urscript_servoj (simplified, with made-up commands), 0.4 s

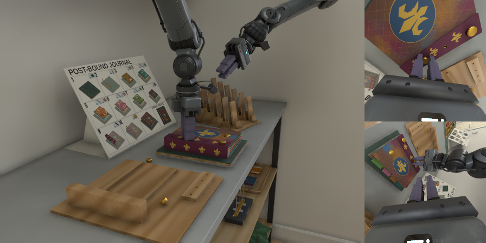R joints 5 75 -44 130 -22 0 133, 337 -145 1061, 30 79 -54, 16 52 84, 13. L joints 81 2 -127 87 -52 -7 -141, 391 12 891, 0 0 -100, -69 73 0, 17. Torso joints 662. Base. Camera 23 872 1220, 39 -87 -29, -91 -41 -1
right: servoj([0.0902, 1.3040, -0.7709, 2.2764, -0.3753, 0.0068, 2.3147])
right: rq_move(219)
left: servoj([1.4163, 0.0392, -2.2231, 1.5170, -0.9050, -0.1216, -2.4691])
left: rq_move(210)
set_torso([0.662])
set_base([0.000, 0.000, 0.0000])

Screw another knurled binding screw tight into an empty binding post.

left: servoj([1.4169, 0.0386, -2.2239, 1.5169, -0.9044, -0.1205, -2.4714])
left: rq_move(170)
set_base([0.000, 0.000, 0.0001])
